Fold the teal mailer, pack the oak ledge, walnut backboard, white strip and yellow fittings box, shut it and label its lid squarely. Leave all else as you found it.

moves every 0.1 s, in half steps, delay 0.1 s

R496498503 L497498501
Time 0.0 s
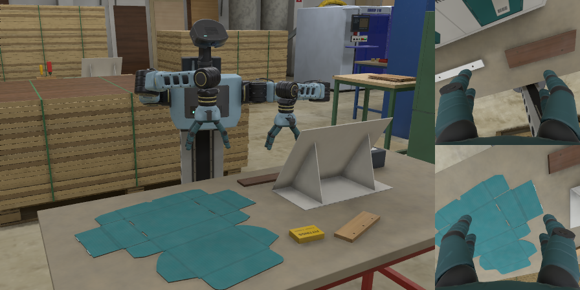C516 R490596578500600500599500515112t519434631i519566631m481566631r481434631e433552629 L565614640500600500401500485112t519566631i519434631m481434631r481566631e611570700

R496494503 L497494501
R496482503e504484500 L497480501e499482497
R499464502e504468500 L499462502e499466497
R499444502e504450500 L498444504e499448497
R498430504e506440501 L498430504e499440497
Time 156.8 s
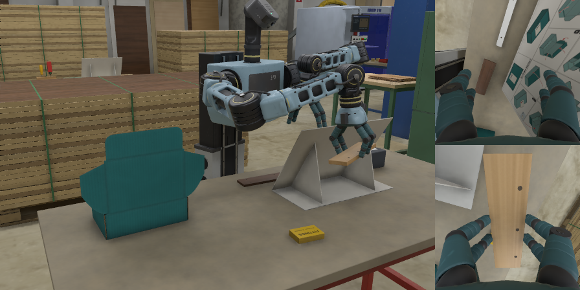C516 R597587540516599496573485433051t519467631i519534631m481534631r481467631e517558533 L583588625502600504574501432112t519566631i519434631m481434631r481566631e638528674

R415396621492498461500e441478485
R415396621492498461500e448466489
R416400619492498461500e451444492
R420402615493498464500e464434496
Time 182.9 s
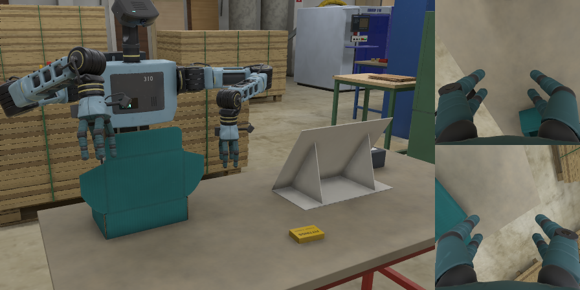C516 R428573481514594470500469405090t519447631i519553631m481553631r481447631e358549533 L508616597500600500512500401072t519544631i519456631m481456631r481544631e542550665

hold
B501502502
B504509506
L500500500 B509520513
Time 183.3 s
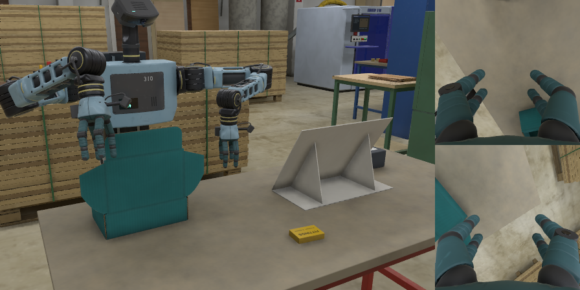C516 R429573481515594470500470405090t519447631i519553631m481553631r481447631e360549533 L509616597500600500513500401072t519544631i519456631m481456631r481544631e543550665

B514531521
B517541528
B520549534
B523555538
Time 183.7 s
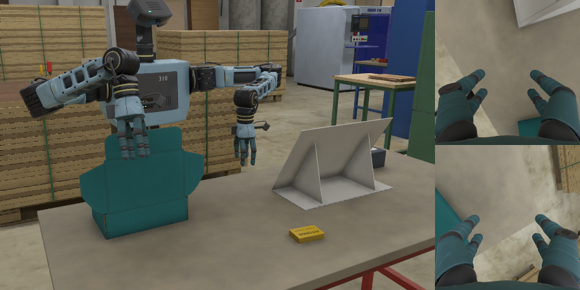C516 R460574484517594471508470405090t519447631i519553631m481553631r481447631e386549531 L530616606500600500521500402072t519544631i519456631m481456631r481544631e559550677

B525560541
B526563543
B526564543
B526562542
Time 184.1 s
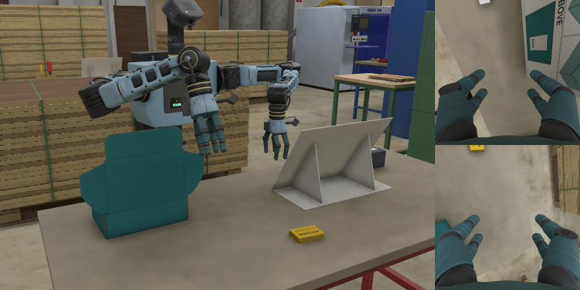C516 R500573492520594473518470406090t519447631i519553631m481553631r481447631e416549530 L558616621500600500531500405072t519544631i519456631m481456631r481544631e576550691

B525559540
B523554537
B520547533
B516539527
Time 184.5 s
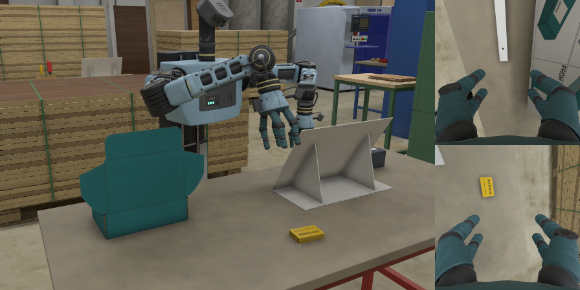C516 R544573506523594475528469409090t519447631i519553631m481553631r481447631e456549534 L586616641500600500542500409072t519544631i519456631m481456631r481544631e596550713

B512529520
B508519513
hold
hold
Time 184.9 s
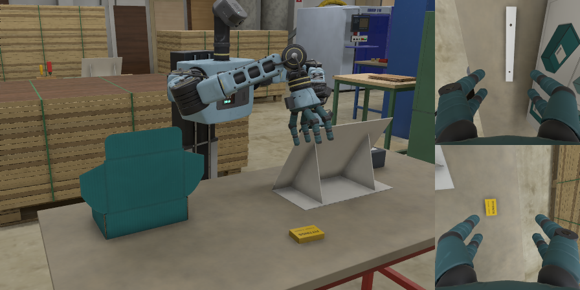C516 R563573514524594477533469411090t519447631i519553631m481553631r481447631e477549538 L597616651500600500546500411072t519544631i519456631m481456631r481544631e605550725

hold
hold
hold
hold
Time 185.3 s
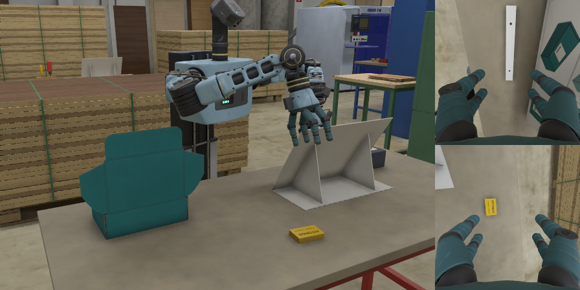C516 R561573514524594477533470411090t519447631i519553631m481553631r481447631e478549538 L597616650500600500546500411072t519544631i519456631m481456631r481544631e605550726

hold
hold
hold
R497514501505500504500 L511506505
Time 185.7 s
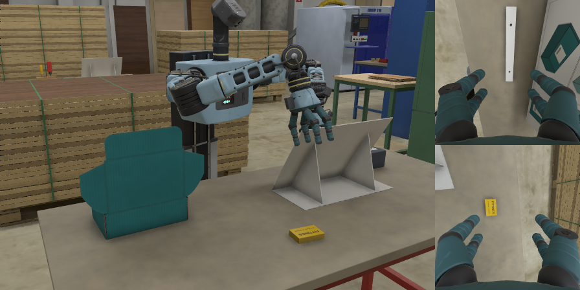C516 R562573514524594477533469411090t519447631i519553631m481553631r481447631e478549538 L597616650500600500546500411072t519544631i519456631m481456631r481544631e605550726

R499530502509500509500 L527518513
R502560501518500517500 L548540520
R504588502524500524500 L557560524
R504620500528500531500 L548578520
